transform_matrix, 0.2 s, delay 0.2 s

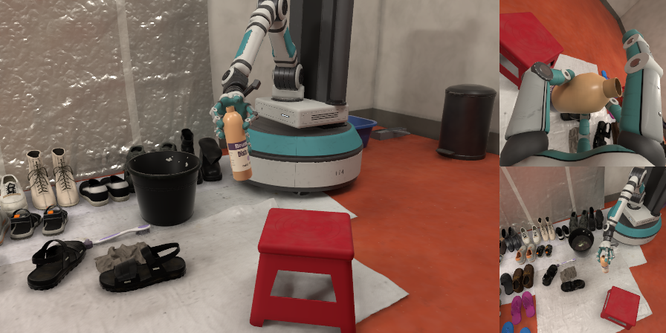R 628 516 419, 49 78 -39, 80 -58 -16, 52, tips 0 -34 145, 89 -29 145, 18 27 145, -17 31 145, -89 -29 145. Camera 1219 1555 694, -50 -81 -31, -85 53 0
matrix: 0.354 0.798 0.487 0.628 0.237 -0.580 0.779 0.516 0.905 -0.160 -0.395 0.419; gripper: 0.052; thumb: 0.000 -0.034 0.145; index: 0.089 -0.029 0.145; middle: 0.018 0.027 0.145; ring: -0.017 0.031 0.145; little: -0.089 -0.029 0.145

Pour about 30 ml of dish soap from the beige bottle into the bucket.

matrix: 0.523 0.631 0.572 0.645 0.035 -0.687 0.726 0.414 0.852 -0.359 -0.382 0.420; gripper: 0.037; thumb: 0.000 -0.007 0.131; middle: 0.007 0.007 0.135; ring: -0.005 0.008 0.134
